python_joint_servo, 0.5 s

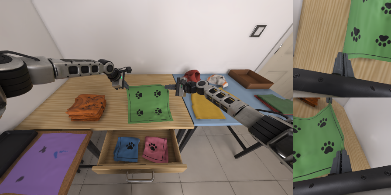R joints 54 33 -57 59 122 -38 -126, 653 -136 947, 53 76 -36, 64 -8 77, 2. L joints 94 26 -114 64 104 -40 -59, 651 129 953, 43 -30 -85, -89 -1 -45, 2. Torso joints 449. Base. Head 0 42. Camera 124 0 1329, 74 0 -67, 0 -100 0
right.servo_j([0.950, 0.581, -0.996, 1.038, 2.122, -0.668, -2.204])
right.gripper.move(0.002)
left.servo_j([1.649, 0.450, -1.998, 1.120, 1.817, -0.697, -1.021])
left.gripper.move(0.002)
torso.move(0.449)
base.move(0.000, 0.000, 0.000)
head.move(-0.001, 0.732)

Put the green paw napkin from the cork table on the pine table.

right.servo_j([0.957, 0.549, -0.998, 0.990, 2.093, -0.643, -2.230])
right.gripper.move(0.000)
left.servo_j([1.616, 0.430, -1.984, 1.066, 1.814, -0.676, -1.054])
left.gripper.move(0.000)
head.move(-0.003, 0.732)
